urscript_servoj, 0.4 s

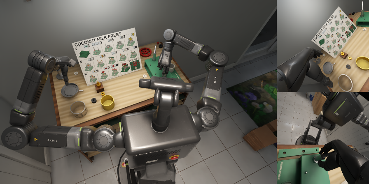R joints 103 34 -98 74 133 -106 -111, 446 -181 149, 1 0 -100, -91 42 -1, 20, tips 15 29 125, 24 64 126, 6 64 125, -10 40 66, -21 40 59. L joints 124 80 -78 112 97 -94 24, 372 369 320, 0 0 -100, -98 18 0, 96, tips 15 12 123, 21 -106 124, 4 -106 125, -13 -107 122, -28 -104 102. Torso joints 295. Base. Camera -229 139 977, 54 -12 -83, -19 -98 1
servoj([1.8061, 0.5950, -1.7102, 1.2934, 2.3297, -1.8445, -1.9349]) # right
rq_move(202) # right
set_thumb([0.015, 0.029, 0.125]) # right
set_index([0.024, 0.064, 0.126]) # right
set_middle([0.006, 0.064, 0.125]) # right
set_ring([-0.010, 0.040, 0.066]) # right
set_little([-0.021, 0.040, 0.059]) # right
servoj([2.1645, 1.4016, -1.3553, 1.9618, 1.6977, -1.6461, 0.4248]) # left
rq_move(0) # left
set_thumb([0.015, 0.012, 0.123]) # left
set_index([0.021, -0.106, 0.124]) # left
set_middle([0.004, -0.106, 0.125]) # left
set_ring([-0.013, -0.107, 0.122]) # left
set_little([-0.028, -0.104, 0.102]) # left
set_torso([0.295])
set_base([0.000, 0.000, 0.0000])

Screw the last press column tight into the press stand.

servoj([1.8217, 0.7376, -1.7179, 1.4228, 2.3673, -1.5804, -1.5528]) # right
rq_move(255) # right
set_thumb([0.016, 0.043, 0.121]) # right
set_index([0.023, 0.055, 0.124]) # right
set_middle([0.006, 0.058, 0.124]) # right
set_ring([-0.010, 0.040, 0.064]) # right
set_little([-0.021, 0.040, 0.058]) # right
set_base([0.000, 0.000, -0.0003])
